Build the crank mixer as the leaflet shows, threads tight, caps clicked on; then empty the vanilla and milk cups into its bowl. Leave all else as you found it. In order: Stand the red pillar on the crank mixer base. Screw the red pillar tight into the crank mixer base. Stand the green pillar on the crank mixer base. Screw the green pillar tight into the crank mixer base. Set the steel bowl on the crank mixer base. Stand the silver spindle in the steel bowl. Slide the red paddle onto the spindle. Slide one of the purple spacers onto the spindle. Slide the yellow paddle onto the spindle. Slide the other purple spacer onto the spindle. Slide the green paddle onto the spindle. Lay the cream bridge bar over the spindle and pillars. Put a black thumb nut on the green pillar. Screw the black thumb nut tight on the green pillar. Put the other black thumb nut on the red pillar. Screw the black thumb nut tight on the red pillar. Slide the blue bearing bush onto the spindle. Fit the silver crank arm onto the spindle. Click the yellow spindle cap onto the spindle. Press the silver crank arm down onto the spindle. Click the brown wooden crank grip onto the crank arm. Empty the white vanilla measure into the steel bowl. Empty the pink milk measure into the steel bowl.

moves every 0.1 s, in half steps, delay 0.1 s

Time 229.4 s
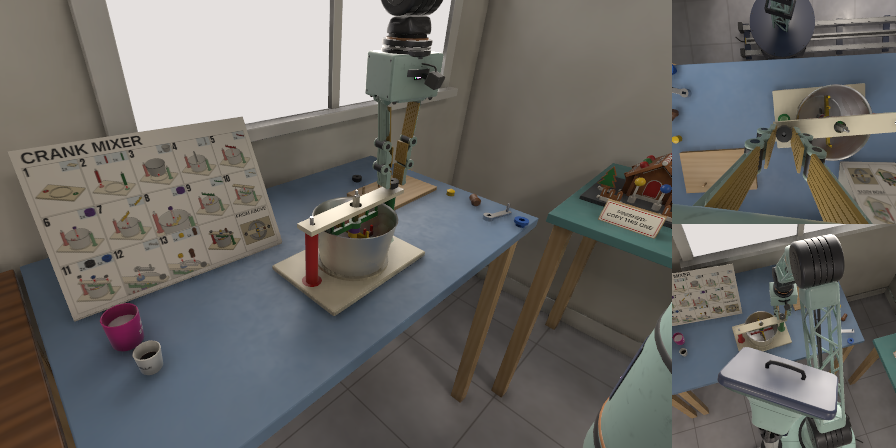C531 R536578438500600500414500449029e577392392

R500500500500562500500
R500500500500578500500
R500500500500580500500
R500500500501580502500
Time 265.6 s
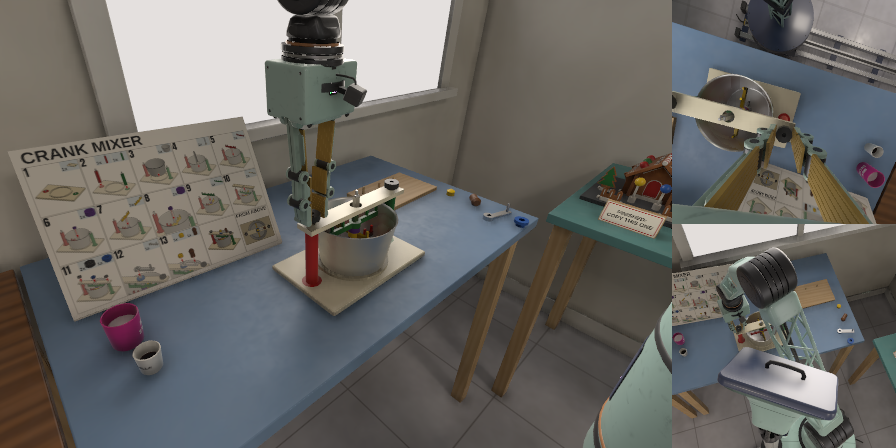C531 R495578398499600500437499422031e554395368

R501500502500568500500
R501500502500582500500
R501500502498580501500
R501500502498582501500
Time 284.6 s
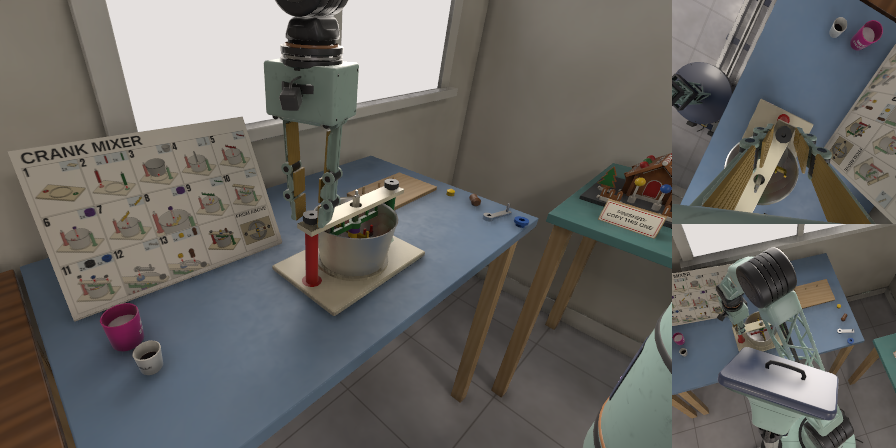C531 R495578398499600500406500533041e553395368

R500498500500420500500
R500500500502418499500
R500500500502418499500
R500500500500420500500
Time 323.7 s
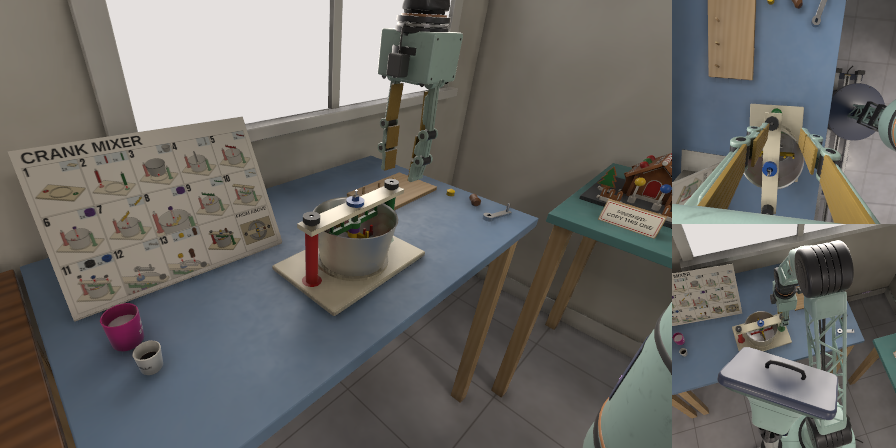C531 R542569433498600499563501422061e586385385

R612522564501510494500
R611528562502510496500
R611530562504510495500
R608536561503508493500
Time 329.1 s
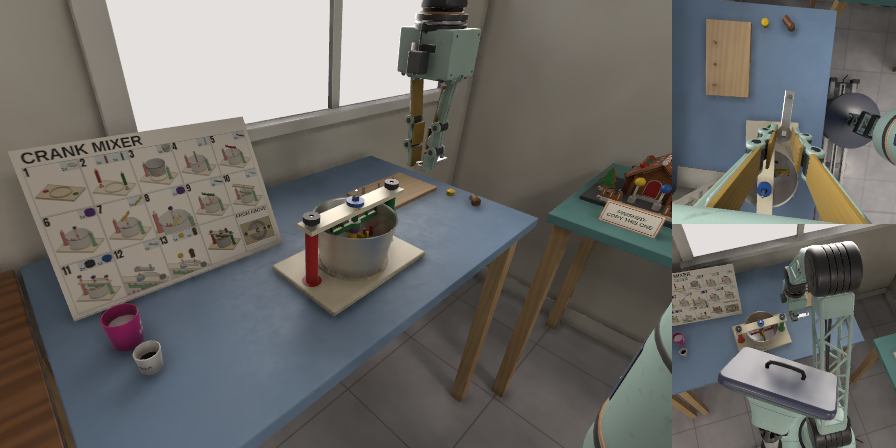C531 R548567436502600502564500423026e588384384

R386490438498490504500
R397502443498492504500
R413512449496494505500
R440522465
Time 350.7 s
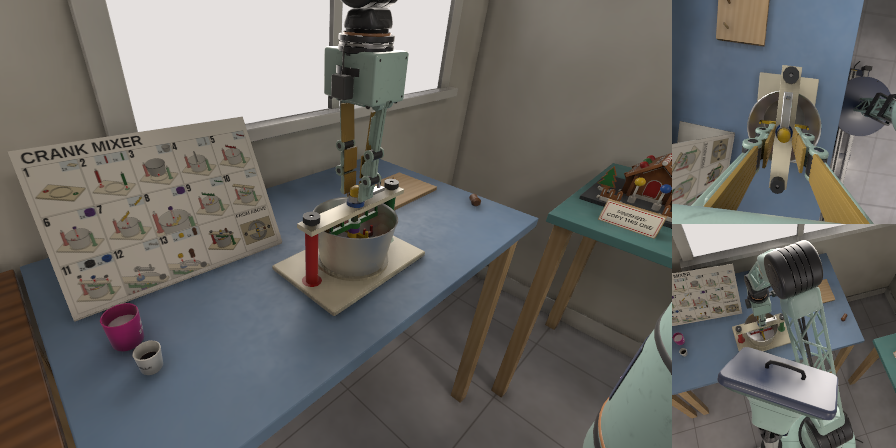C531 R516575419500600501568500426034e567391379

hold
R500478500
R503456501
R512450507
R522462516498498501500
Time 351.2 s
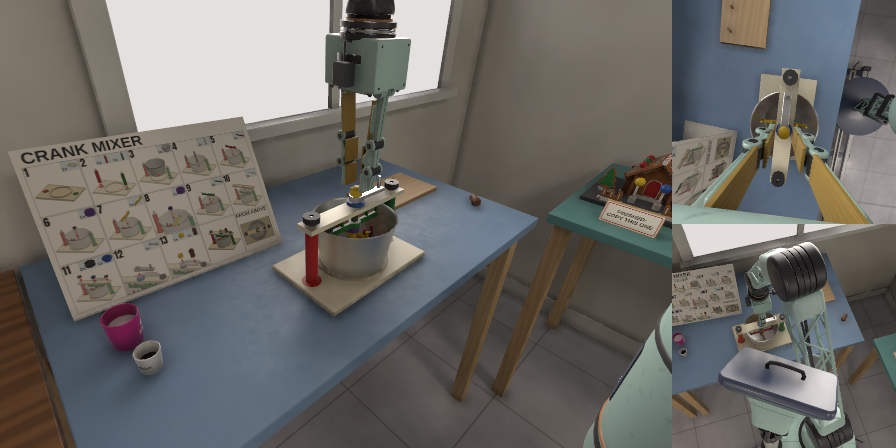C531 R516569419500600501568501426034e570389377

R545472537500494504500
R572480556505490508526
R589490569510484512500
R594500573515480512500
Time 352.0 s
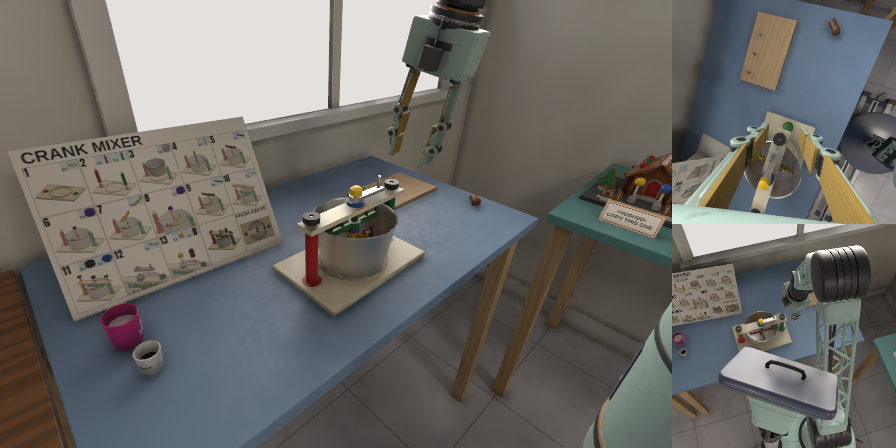C531 R550565445484597516581522446060e597381383

R576518558521486496500
R562516545520490494500
R552516536517490494500
R556518540516492495500
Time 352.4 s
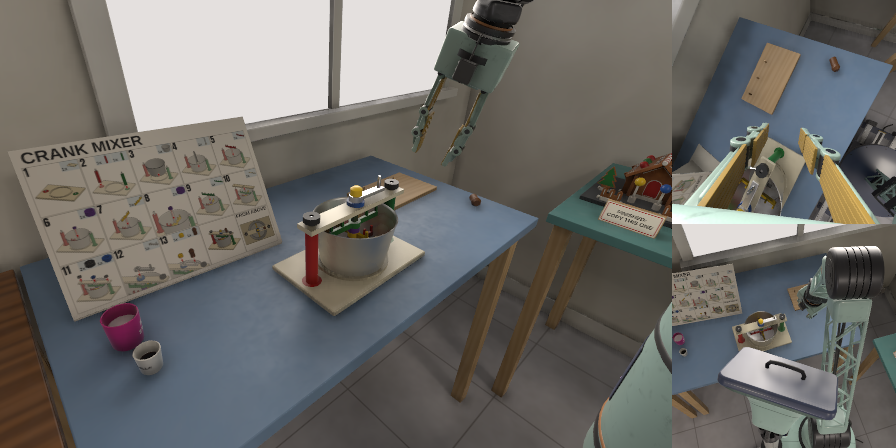C531 R561567454483595526585527455060e602381386

R578526555521488491500
R596532569526486488500
R606540577530484483500
R601546576529486479500
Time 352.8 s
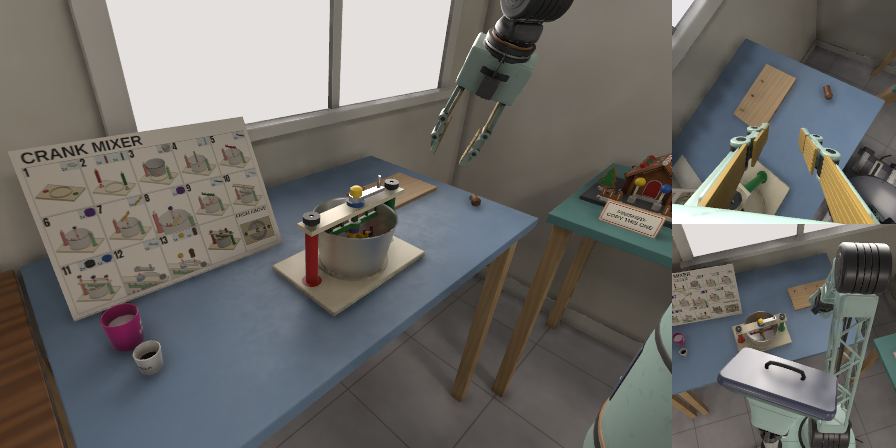C531 R580573468486591540591528470060e607386398

R594548568530488473500
R590552566530488469500
R582562561526490467500
R573568555523492466500
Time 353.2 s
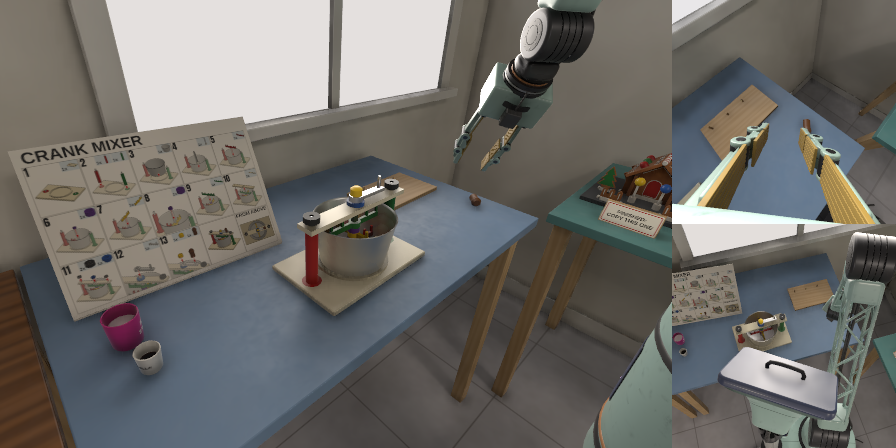C531 R596583480494584554597517483060e608393412

R559570543518494469500
R543566530514496477500
R524556515507500486500
R510542508505502492500
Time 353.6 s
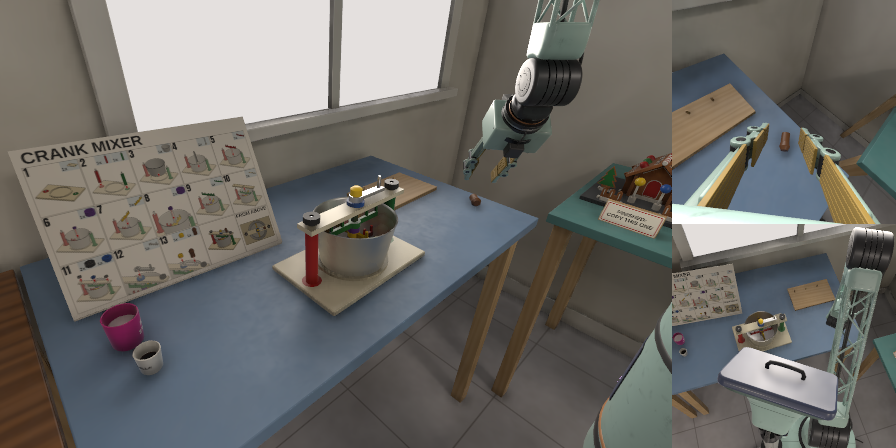C531 R607598489505578562599502490060e603414436

R503526501
R502516499
hold
R500502500
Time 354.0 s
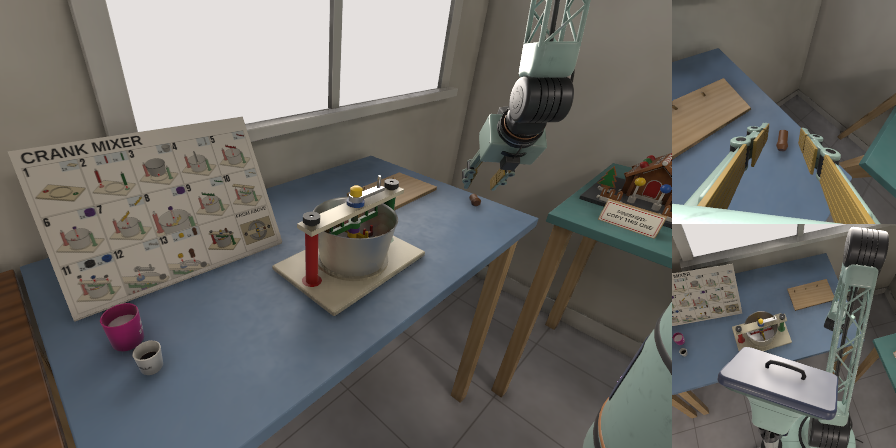C531 R608602489507577563599501489060e601418440

hold
hold
R500522500
R501544502
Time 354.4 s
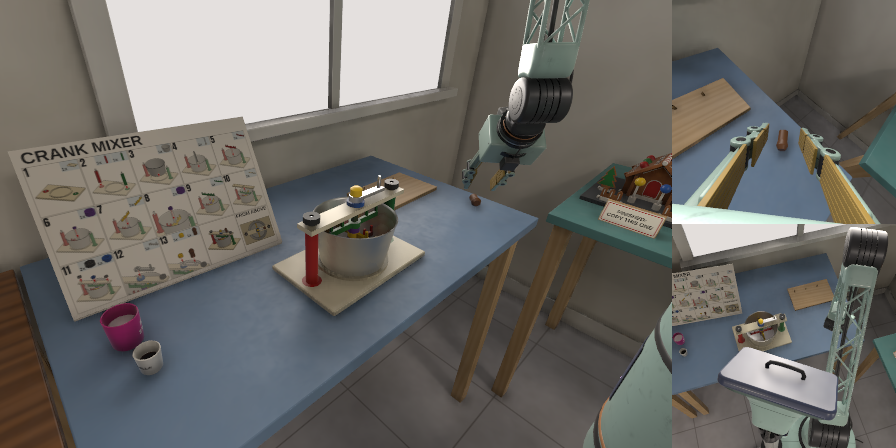C531 R608602489507577563599500489060e600419440

R501556502
R502548499
R499534498
R500520500
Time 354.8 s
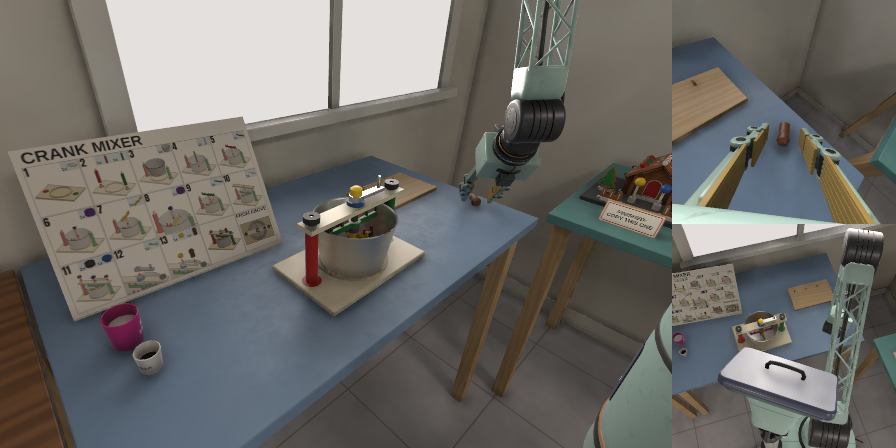C531 R608614489507577563599500489060e597431449

hold
R500502500
hold
R500500500500500500460
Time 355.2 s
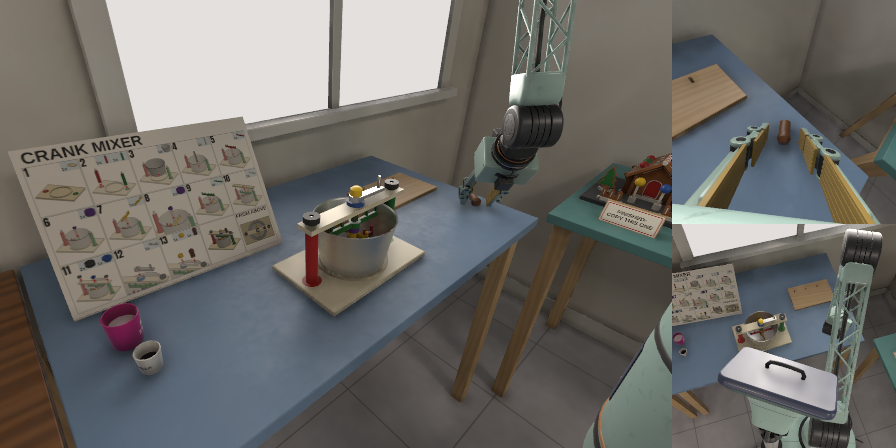C531 R608614489507577563599500489060e597432450

R500502500500500500460
R500502500500500500460
R500500500500500500463
hold
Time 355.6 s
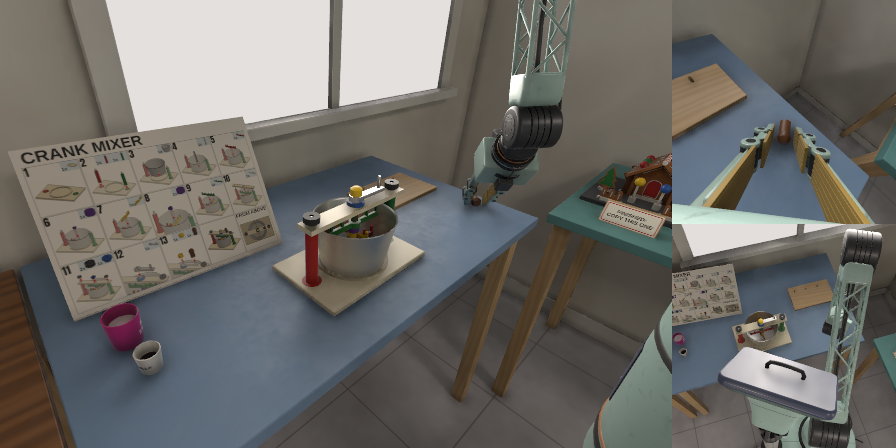C531 R608615489507577563599500489026e597432450

R500500500
hold
hold
hold
hold
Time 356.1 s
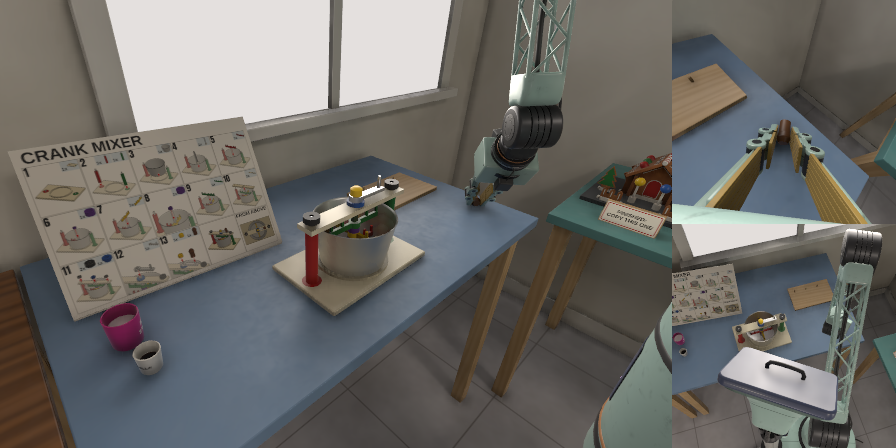C531 R608615489507577563599500489025e597432450

R500476500
R500452500
R496428493496502500500
R490418495491504501500
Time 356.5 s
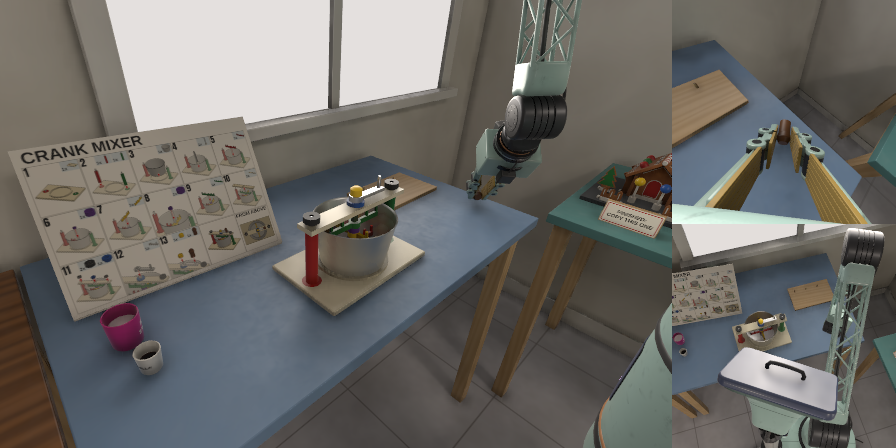C531 R607606489507578563599500488025e599422443

R481418489483506506500
R471426481476506515500
R462434474471506521500
R455436467467508523500
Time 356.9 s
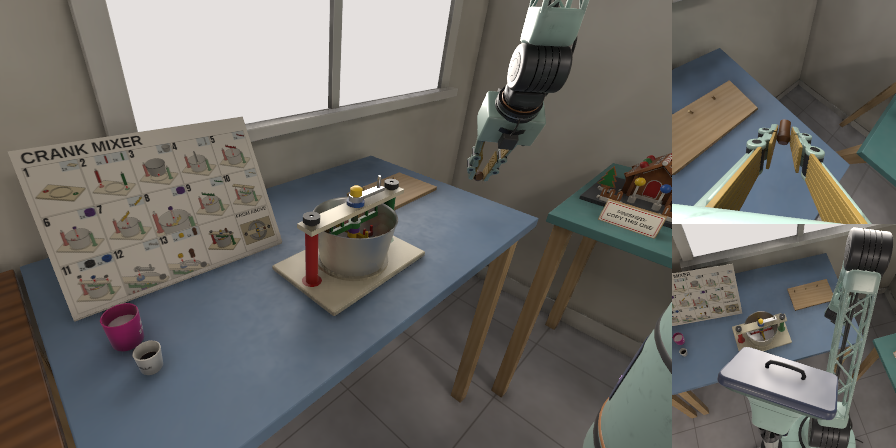C531 R603592486504585553599505484025e603406427

R446440461464512525500
R437442457462512527500
R433446455461512528500
R426446452457514525500
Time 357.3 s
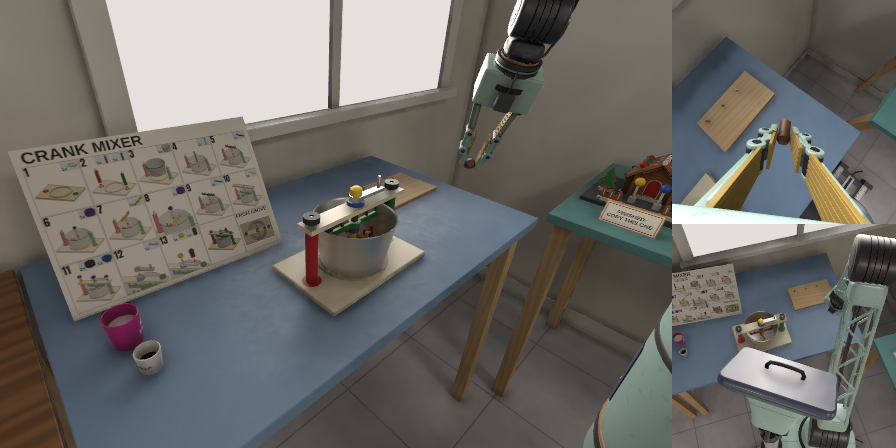C531 R590579475491596528594518470025e611390407

R415440452455514522500
R419454448455512515500
R423464450456512505500
R426470448456510498500
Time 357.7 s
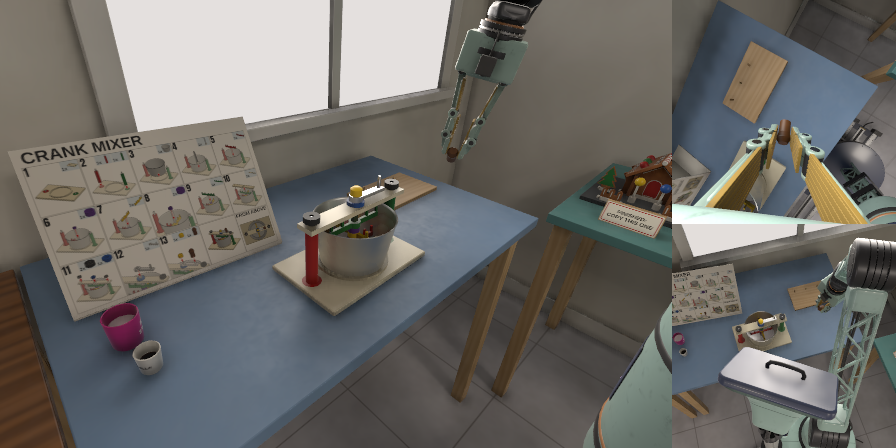C531 R573568465484599500588514455025e609387402

R425474446454508503500
R420474442453508516500
R413474439453508523500
R411478439451506527500
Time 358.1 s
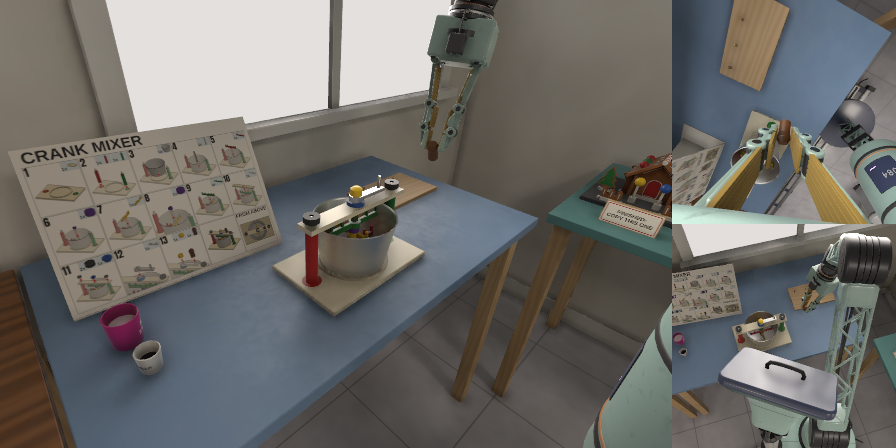C531 R556562453479593471585503448025e603392407

R411484439451504527500
R413490442452502529500
R419500445459500524500
R431510452469500518500
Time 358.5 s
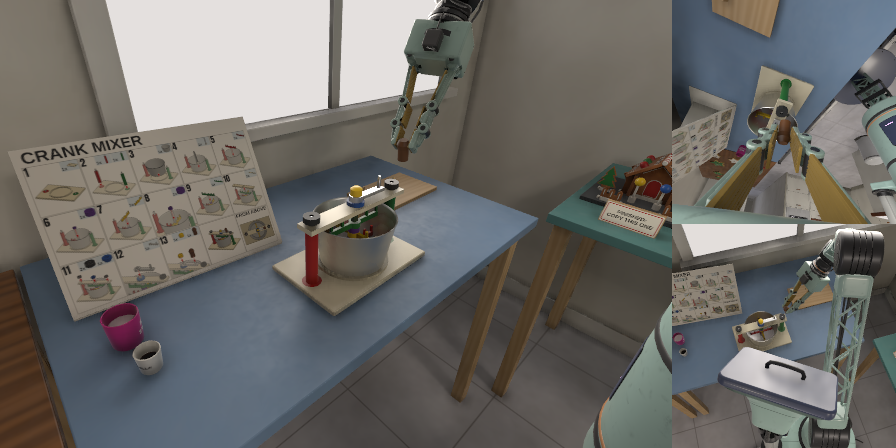C531 R538559440466576445585500447025e596402419

R451518465481502512500
R470524479491502508500
R489522490
R498518497
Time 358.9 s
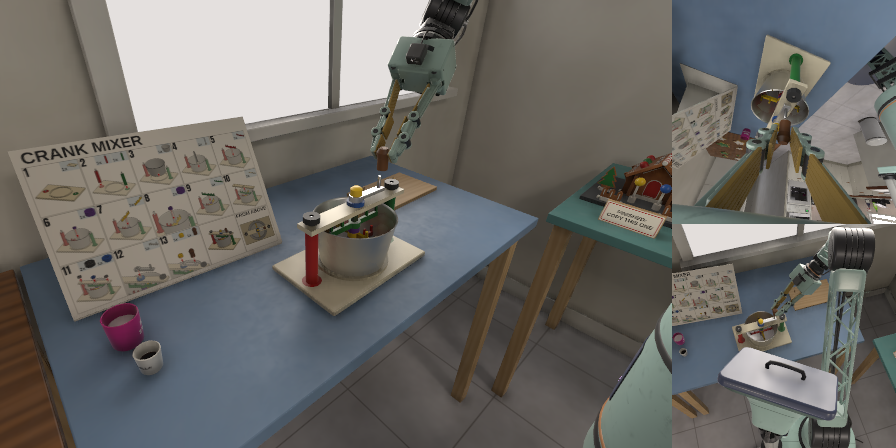C531 R531562435462569439585500447025e592407424

hold
R500504500
hold
hold
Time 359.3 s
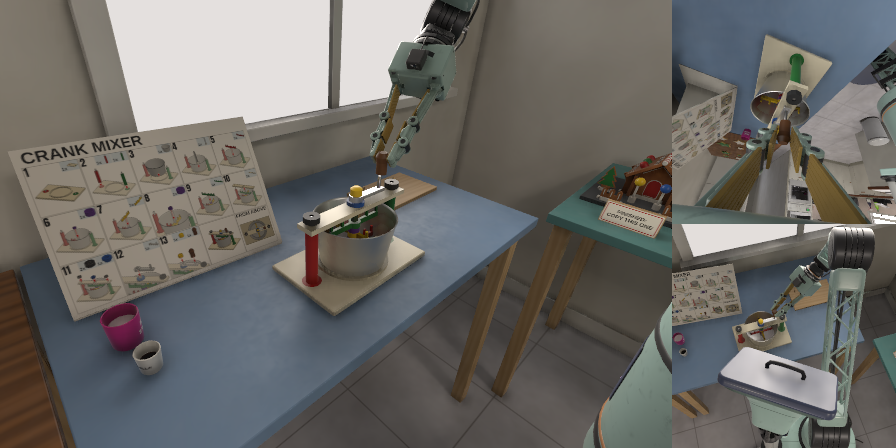C531 R531564435461569439584500446025e591408426

R488502510494500502500
R475504521491500504500
R474508522491500504500
R483508514
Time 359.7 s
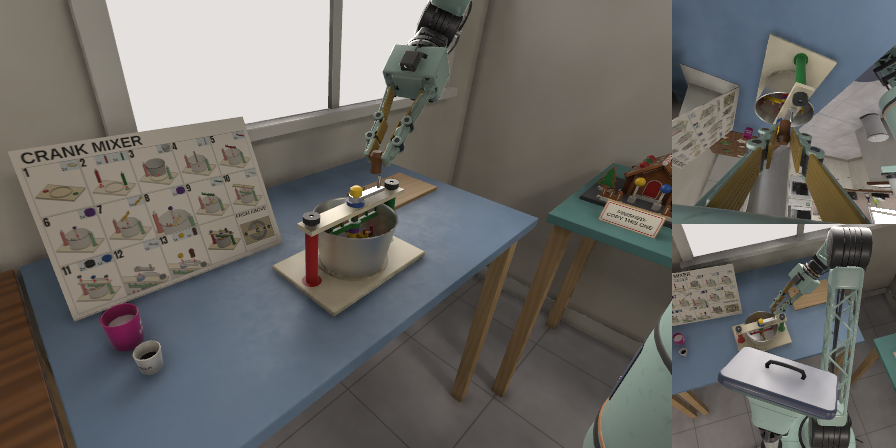C531 R528565438461566436585499447025e590411428

R491506508
hold
hold
hold
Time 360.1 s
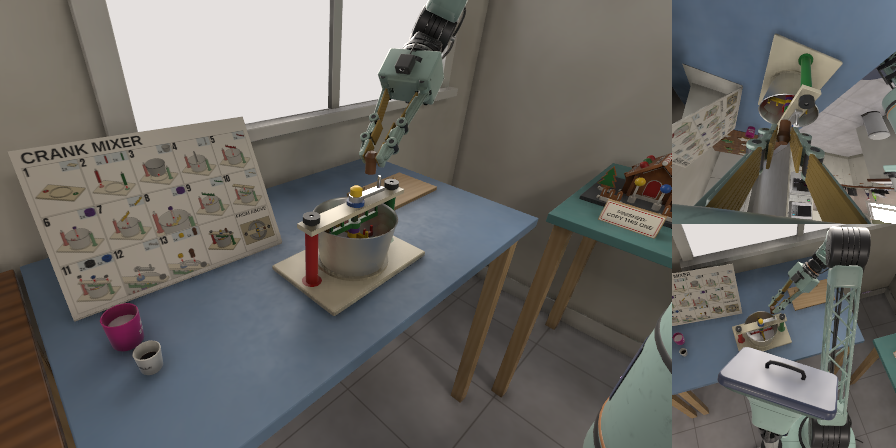C531 R526566439459565436584499446025e589414431

R500502500
R499506498
R499508498
R500510500
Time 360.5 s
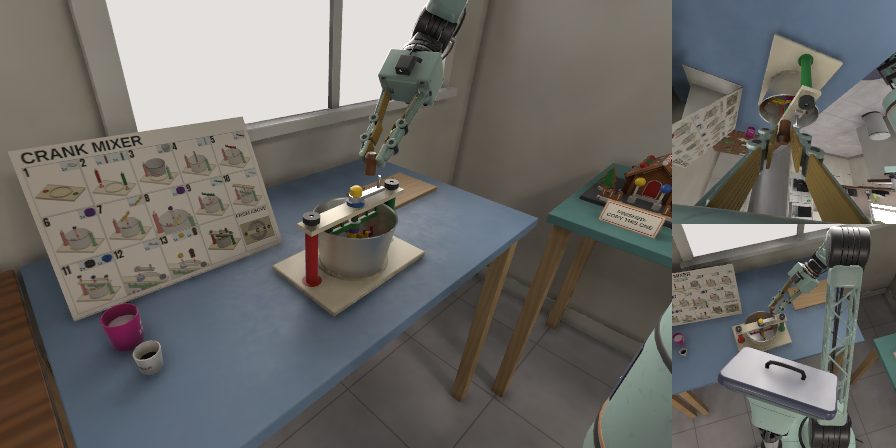C531 R526566439460565436584499446025e588415431

R500510500
R500510500
R500510500
R500510500
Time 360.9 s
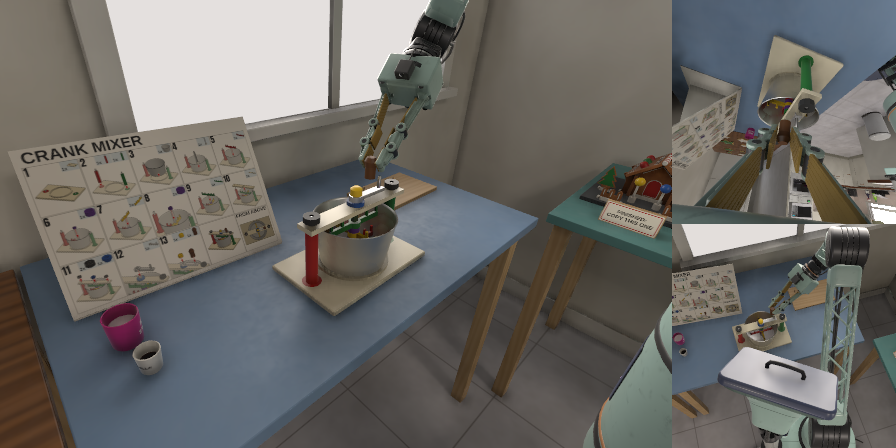C531 R526568439460565436584499446025e588416432

R499510498
R499510498
R500510500
R500508500
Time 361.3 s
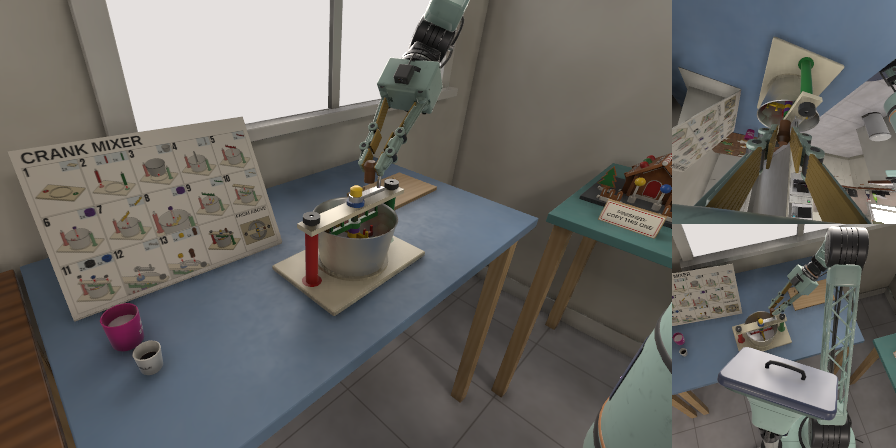C531 R526571439460565436584499446025e587418434

R500508500
R500510500
hold
hold
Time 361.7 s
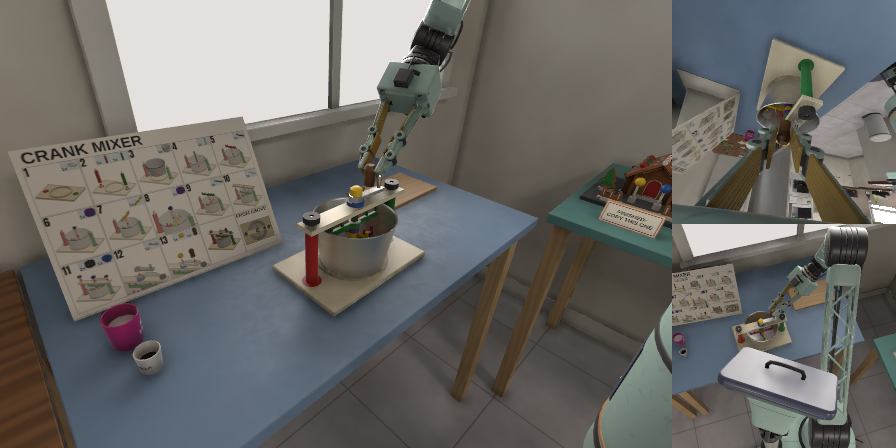C531 R526573439459565436584499446025e587419435

hold
hold
R500504500
R500508500
R500510500
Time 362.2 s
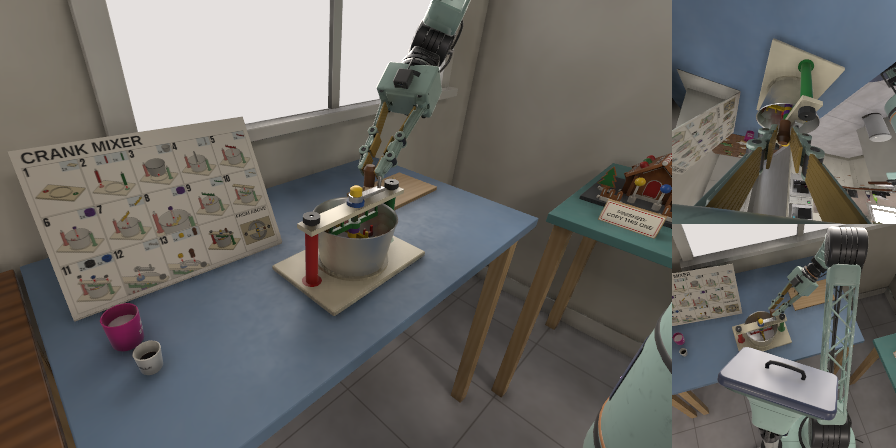C531 R526573439460565436584499446025e587419435

R500510500
R500510500
R500510500
R500508500
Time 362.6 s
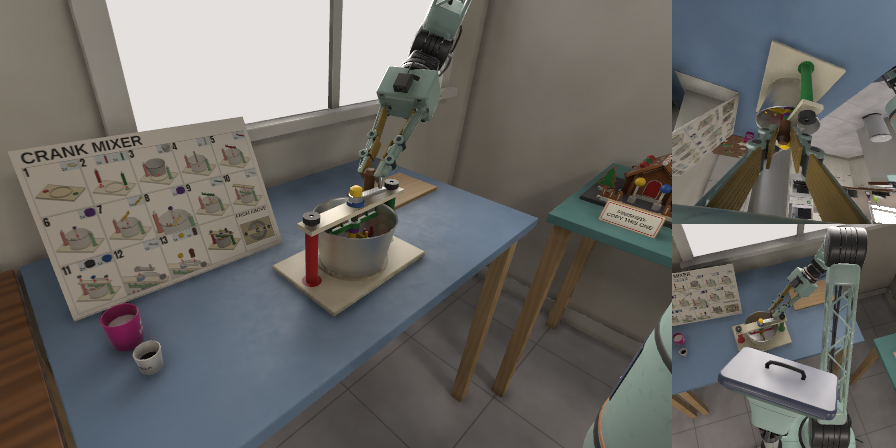C531 R526575439460565436584499446025e586421436

R500508500
R500510500
R502514499
hold
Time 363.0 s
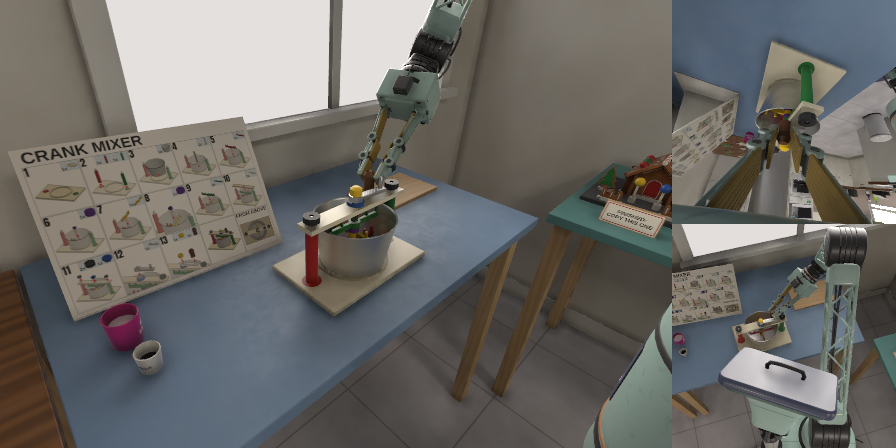C531 R526576439459564435584499446025e586421437

hold
hold
R500500500500500500500
hold
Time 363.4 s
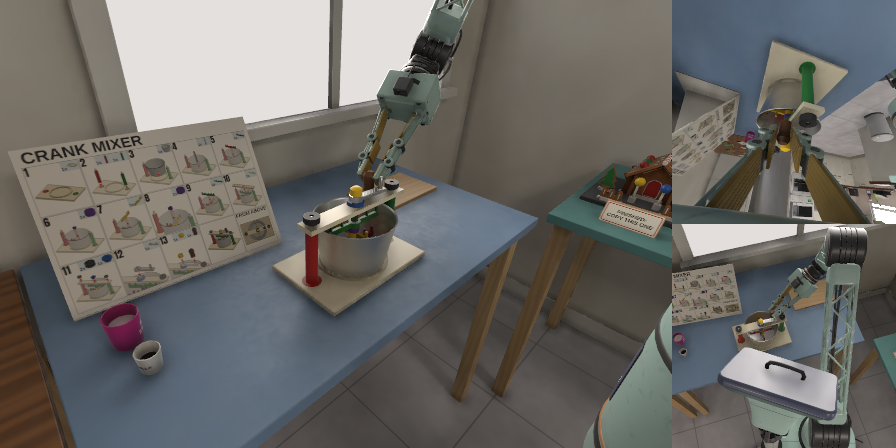C531 R525576439458564435584500446025e586422437

hold
hold
hold
hold
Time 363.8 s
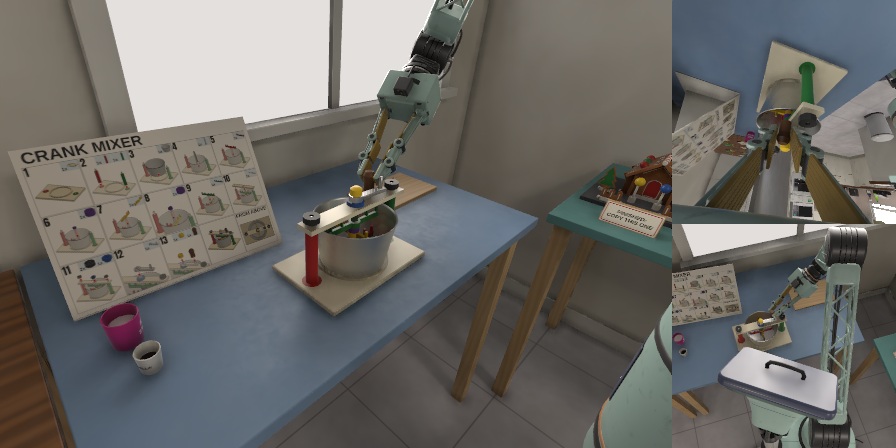C531 R526576439458564435584500446025e586422437

R500500500500500500513
hold
hold
hold
hold
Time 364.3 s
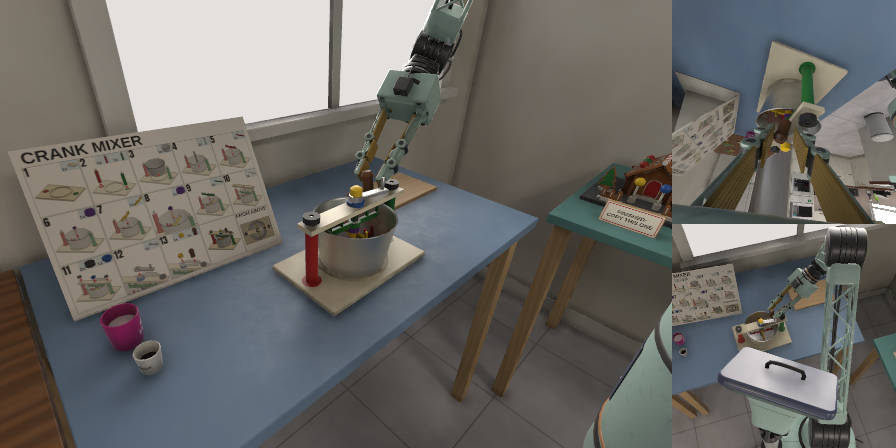C531 R526576439458564435584500446039e586421437

hold
R502482499502498499500
R502460499
R502442499503498498500
R502442499505496497500
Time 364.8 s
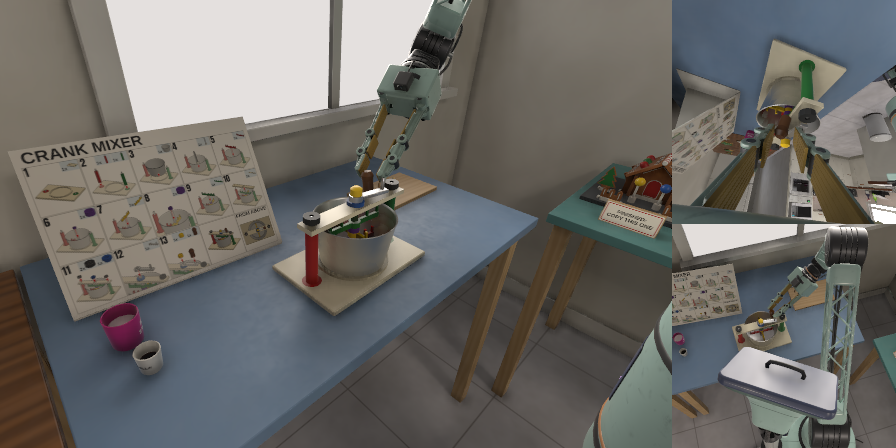C531 R526571439459565436584500446039e588416432

R503460493516482495500
R505482490530464491500
R505496485546444487500
R507498481560432485500
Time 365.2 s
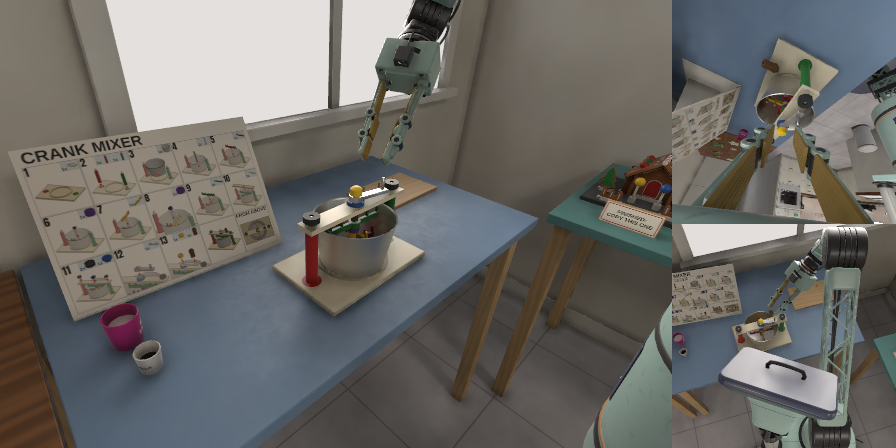C531 R527564437473576441593503462039e583406418

R507498481566426491500
R506498484566426496500
R506498487558434501500
R501498487550444504500
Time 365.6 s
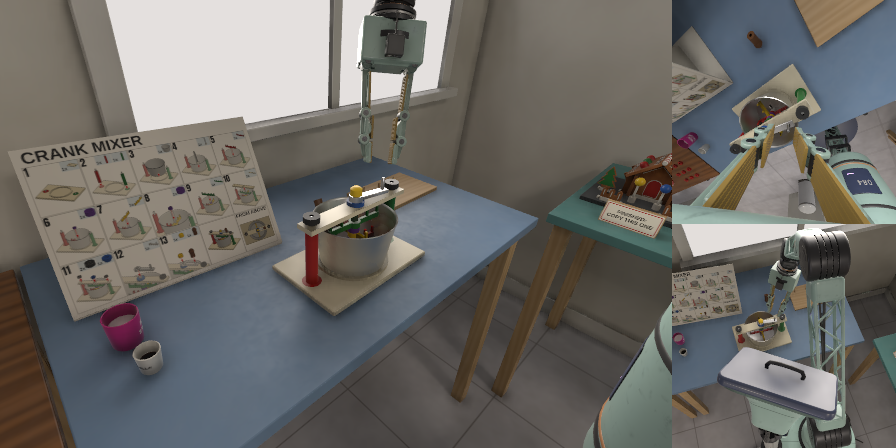C531 R528564434499597474599505515039e579392393

R502500492535458503500
R500500493523470502500
R502502496514480503500
R502504496508488502500
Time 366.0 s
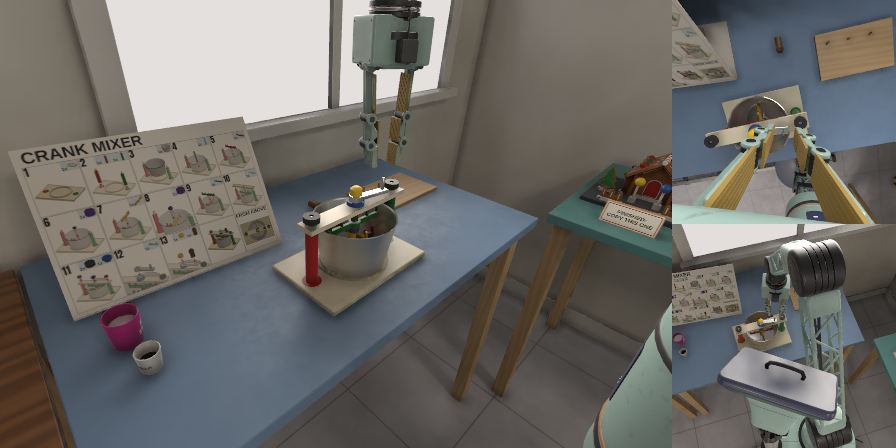C531 R529563432501600497590501543039e580386382

hold
R500500500502500499462
hold
hold
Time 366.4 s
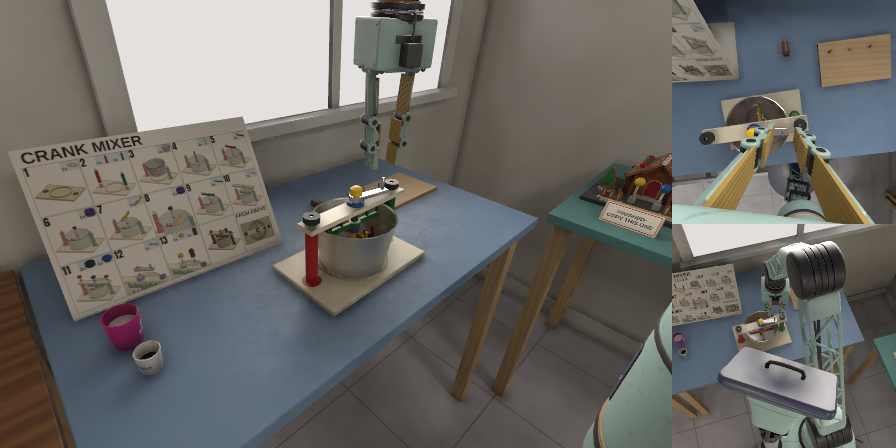C531 R529564431500600500589500546039e580386381

hold
hold
hold
hold
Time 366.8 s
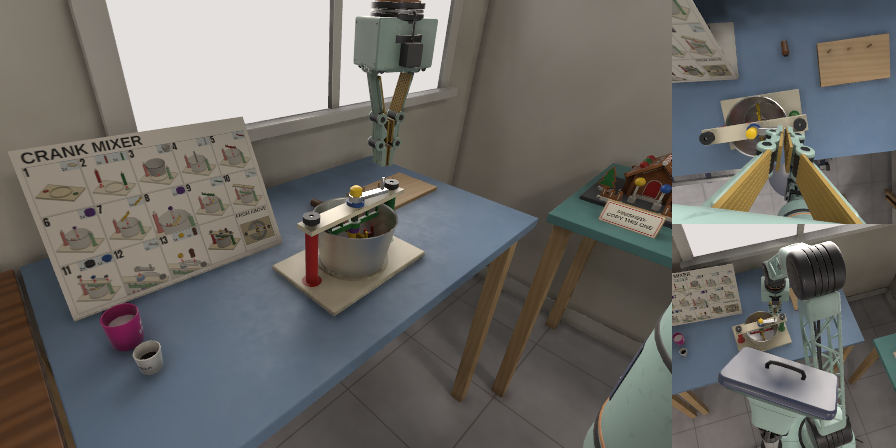C531 R529564431500600500589500546000e580386381

hold
R500502500
R500506500
R500510500
